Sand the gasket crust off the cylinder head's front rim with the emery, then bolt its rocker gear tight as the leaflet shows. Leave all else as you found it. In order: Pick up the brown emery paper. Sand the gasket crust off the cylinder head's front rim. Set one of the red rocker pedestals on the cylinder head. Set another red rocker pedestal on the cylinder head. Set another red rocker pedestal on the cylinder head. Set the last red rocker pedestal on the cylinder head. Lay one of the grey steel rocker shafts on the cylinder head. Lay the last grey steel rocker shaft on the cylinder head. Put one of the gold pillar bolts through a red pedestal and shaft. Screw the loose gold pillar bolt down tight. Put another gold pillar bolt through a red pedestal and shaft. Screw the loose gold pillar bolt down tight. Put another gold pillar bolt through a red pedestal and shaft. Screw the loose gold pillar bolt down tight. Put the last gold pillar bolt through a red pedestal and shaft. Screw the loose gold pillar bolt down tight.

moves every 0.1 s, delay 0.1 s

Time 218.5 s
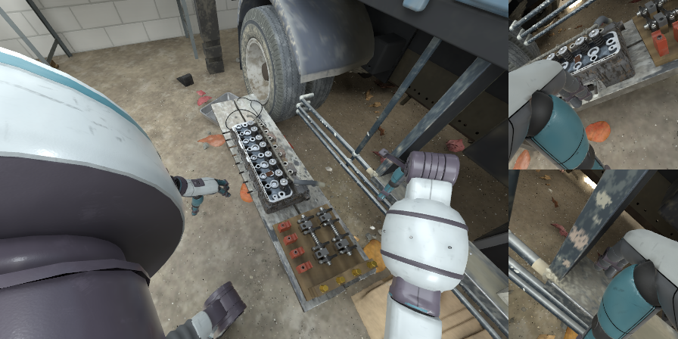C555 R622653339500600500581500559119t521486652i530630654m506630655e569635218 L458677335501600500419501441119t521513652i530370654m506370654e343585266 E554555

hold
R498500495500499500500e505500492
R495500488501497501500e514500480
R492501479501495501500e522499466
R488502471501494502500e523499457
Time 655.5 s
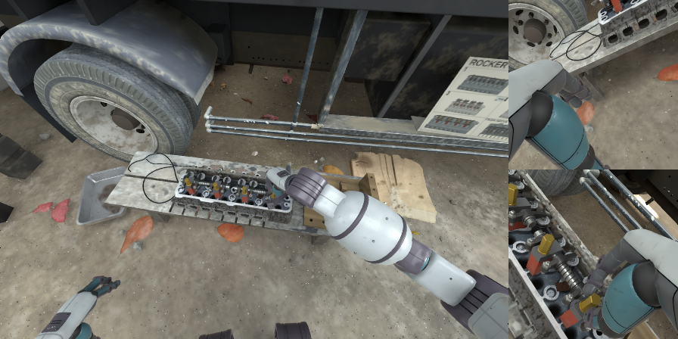C554 R518664339500600500469500595004t514541653i535574655m509556587e621624248 L390671251500600501508501400119t521513652i530370654m506370654e390579116 E494555

Rt501509500i499491499
Rt507510499i495490498
Rt510507499i495492498
Ri496494498
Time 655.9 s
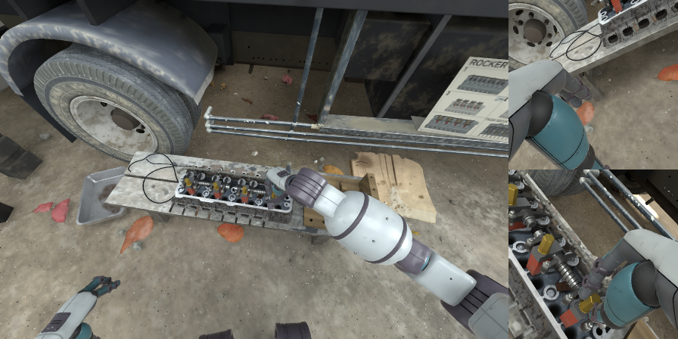C554 R519664339500600500469500595000t511547653i536567655m509556587e621624248 L390671251500600501508501400119t521513652i530370654m506370654e390579116 E494555

Ri496494498
Rt509506498i495494497
Rt510507498i495494497
Rt511507498i495494497
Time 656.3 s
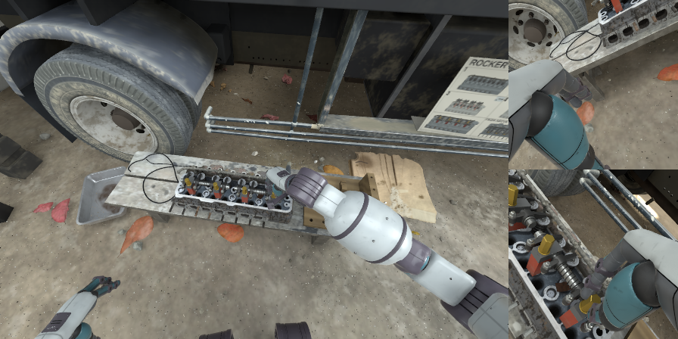C554 R518664339500600500469500595000t514545653i533569655m509556587e621624248 L390671251500600501508501400119t521513652i530370654m506370654e390579116 E494555

Rt511508498i495492497
Rt511509497i495491497
Rt510510497
Rt505500499i497499499
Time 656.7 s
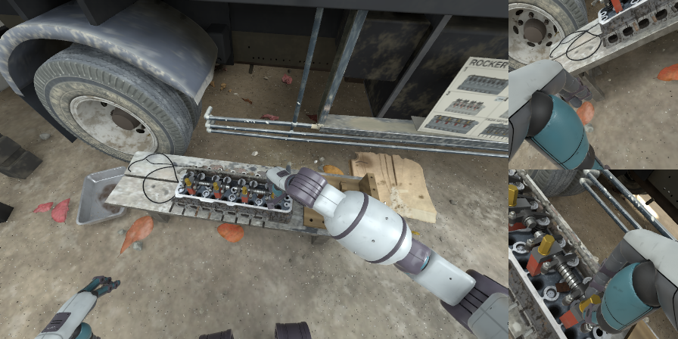C554 R518664339499600500469500595002t521543653i526573656m509556587e621624248 L390671251500600501508501400119t521513652i530370654m506370654e390579116 E494555

Rt503498499i499501499
Rt502496499i499503499
Rt499497500i501502499
Rt493498500i506500499
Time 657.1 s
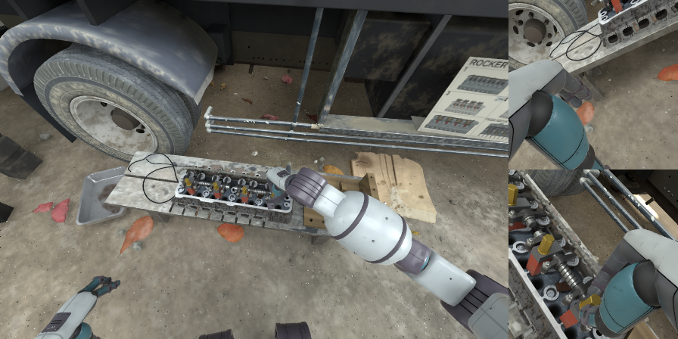C554 R518664339500600500469500595006t525540652i524576655m509556587e621624248 L390671251500600501508501400119t521513652i530370654m506370654e390579116 E494555

Rt488503500i512496500
Rt486507500i513493500
Rt491508500i509492500
Rt499508500i502492499
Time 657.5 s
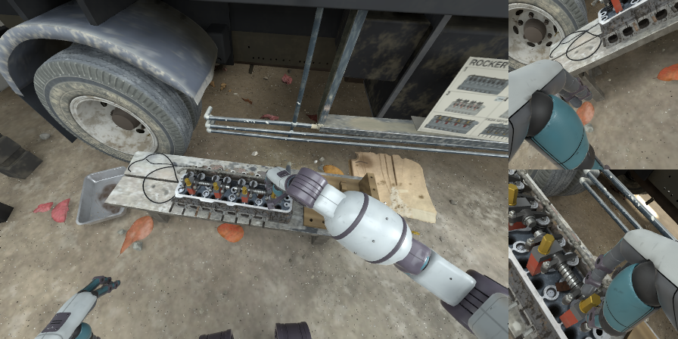C554 R518664339500600500469500595001t511543653i537572655m509556587e621624248 L390671251500600501508501400119t521513652i530370654m506370654e390579116 E494555

Rt506509499i496491498
Rt508510499i494490498
Rt509507499i495494498
Rt509506499
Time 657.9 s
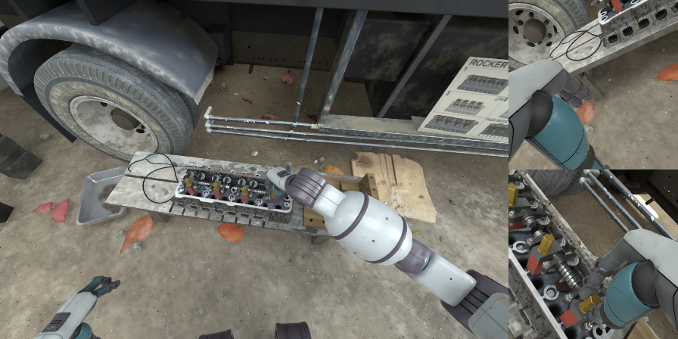C554 R518664339500600500469500595000t511547653i535567655m509556587e621624248 L390671251500600501508501400119t521513652i530370654m506370654e390579116 E494555

Rt510506498i496495497
Rt511507498i496494497
Rt511507498i495493497
Rt511508497i495492497
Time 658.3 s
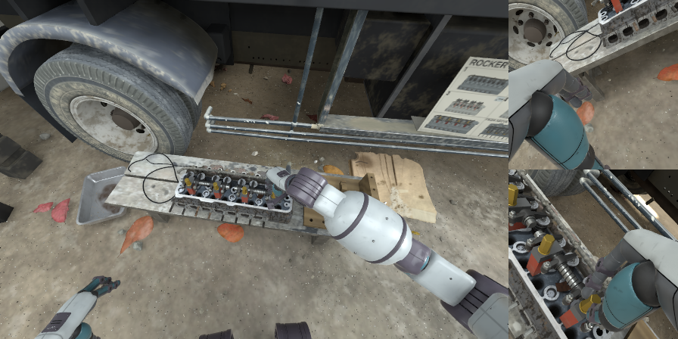C554 R518664339500600500469500595000t515545653i532570655m509556587e621624248 L390671251500600501508501400119t521513652i530370654m506370654e390579116 E494555

Rt511508497i495491497
Rt510509497i496490497
hold
Rt503499499i498500499
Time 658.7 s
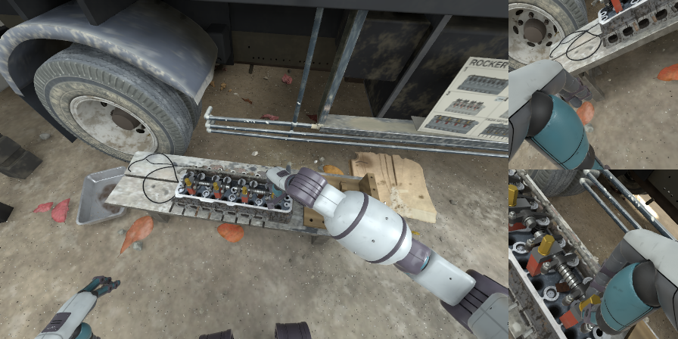C554 R518664339499600500469500595002t522542653i525574656m509556587e621624248 L390671251500600501508501400119t521513652i530370654m506370654e390579116 E494555

Rt502496500i499502499
Ri500503499
Rt496497500i504501499
Rt490501500i510498500
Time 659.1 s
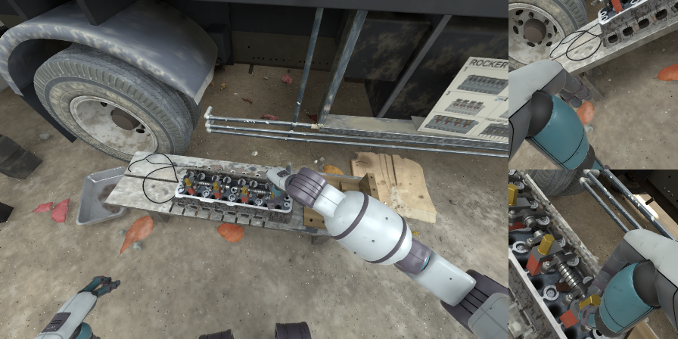C554 R518664339500600500469500595007t525539653i524577655m509556587e621624248 L390671251500600501508501400119t521513652i530370654m506370654e390579116 E494555

Rt486505500i513494500
Rt488507500i511493500
Rt495508499i504492499
Rt503509499i498491498
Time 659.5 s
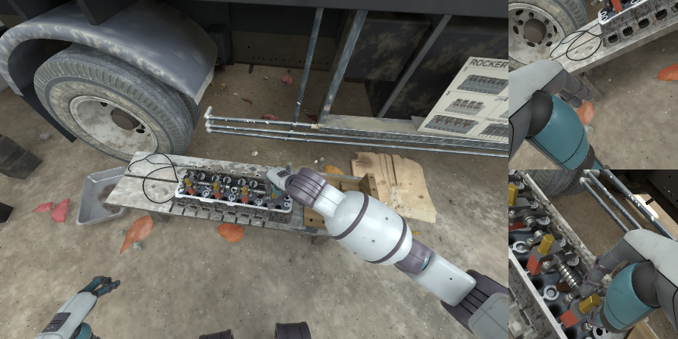C554 R518664339500600500469500595000t510544653i538571655m509556587e621624248 L390671251500600501508501400119t521513652i530370654m506370654e390579116 E494555

Rt508510499i495490498
Rt509507500i495493499
Rt509506499i496494498
Rt509506499
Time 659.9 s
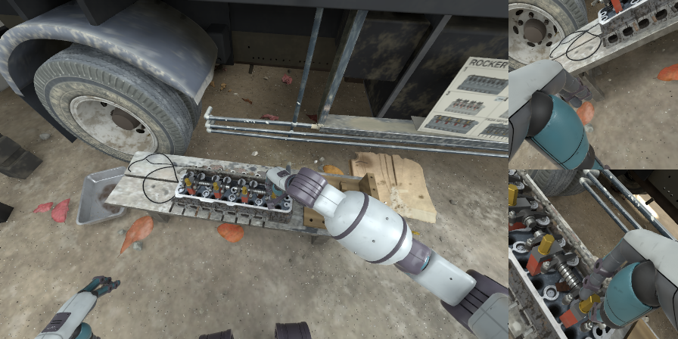C554 R518664339500600500469500595000t512546653i535568656m509556587e621624248 L390671251500600501508501400119t521513652i530370654m506370654e390579116 E494555

Rt510507498i496494497
R500501500t510507498i495494497
Rt511507497i494493497
Rt511508497i494492497
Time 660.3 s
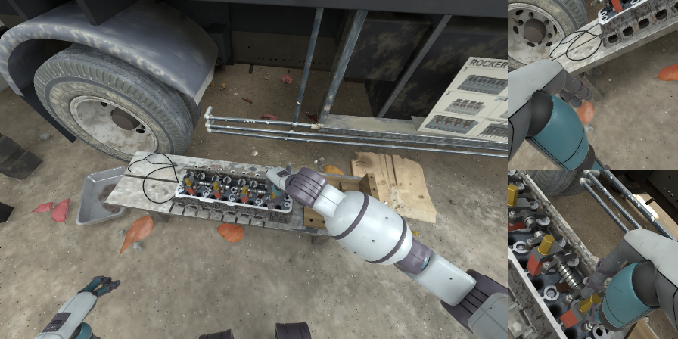C554 R518664339499600500469500595000t515544653i531571656m509556587e621624248 L390671251500600501508501400119t521513652i530370654m506370654e390579116 E494555

Rt511509497
Rt510510497
Rt505500499i498499499
Rt503497499i498502499
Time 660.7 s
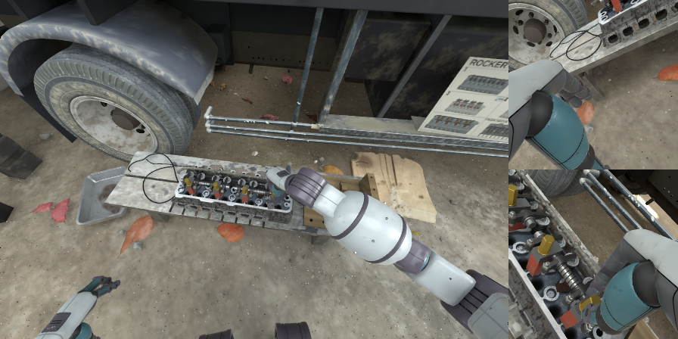C554 R518664340499600500469500595002t522542653i525574656m509556587e621624248 L390671251500600501508501400119t521513652i530370654m506370654e390579116 E494555

Rt502496500i499503499
Rt498497500i502502499
Rt492499500i508499500
Rt487504500i512496500
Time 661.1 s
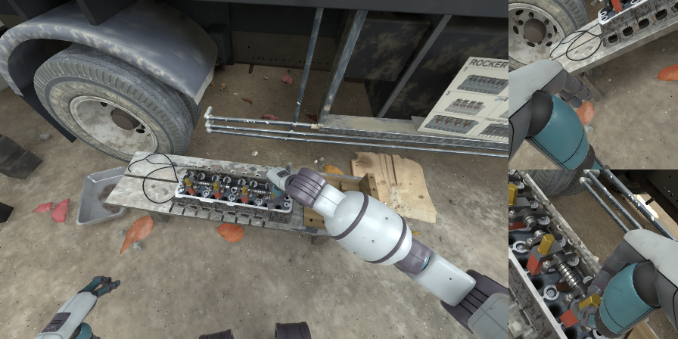C554 R518664339500600500469500595007t523539653i525577655m509556587e621624248 L390671251500600501508501400119t521513652i530370654m506370654e390579116 E494555

Rt487507500i513493500
Rt492508500i507492499
Rt500509500i500492499
Rt506510499i495490498
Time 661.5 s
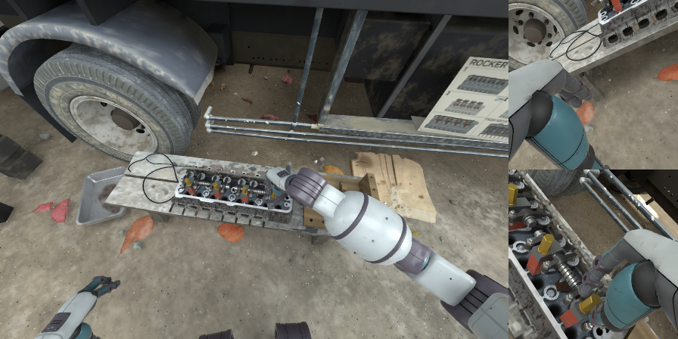C554 R518664339500600500469500595000t509545653i538570655m509556587e621624248 L390671251500600501508501400119t521513652i530370654m506370654e390579116 E494555

Rt509510499i495490498
Rt509506499i496494498
Rt510506499
Rt510506498i495495497
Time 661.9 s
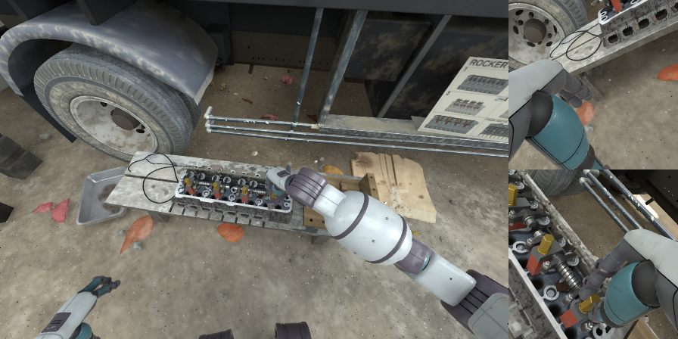C554 R518664339500600500469500595000t511546653i535567655m509556587e621624248 L390671251500600501508501400119t521513652i530370654m506370654e390579116 E494555

Rt511507498i495494497
Rt511507497i495493497
Rt511508497i495492497
Rt511509497i495491497
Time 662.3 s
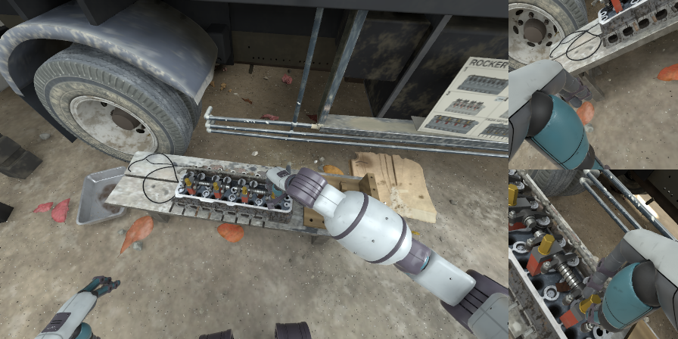C554 R518664339500600500469500595000t516544653i530571656m509556587e621624248 L390671251500600501508501400119t521513652i530370654m506370654e390579116 E494555

Rt510510497
hold
Rt504499499i499500499
Rt503496499i499503499
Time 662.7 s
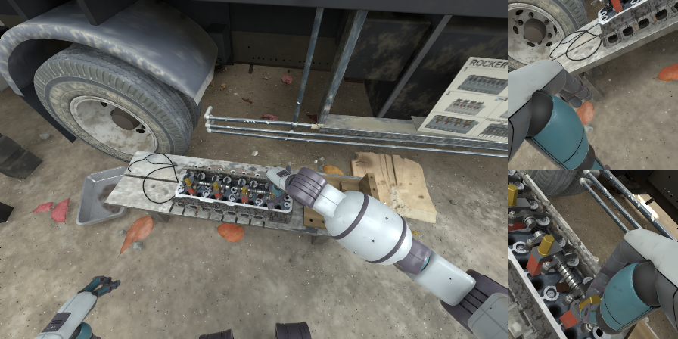C554 R518664340499600500469500595002t523542653i525574656m509556587e621624248 L390671251500600501508501400119t521513652i530370654m506370654e390579116 E494555

Rt500496500i500503499
Rt494498500i505501499
Rt488502500i510497500
Rt486506500i513494500
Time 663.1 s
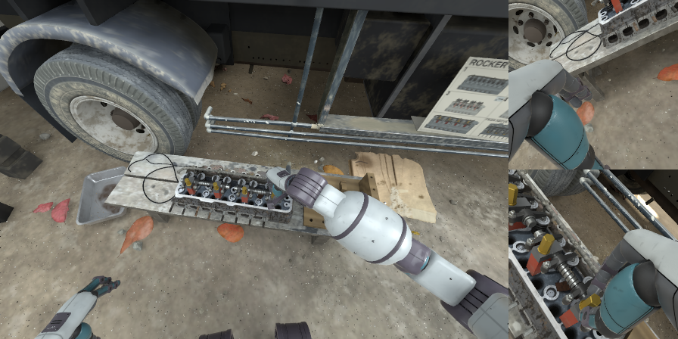C554 R518664339500600500469500595007t521539653i527577655m509556587e621624248 L390671251500600501508501400119t521513652i530370654m506370654e390579116 E494555

Rt490508500i510492500
Rt497508500i503492499
Rt505509499i497491498
Rt508510498i494490497
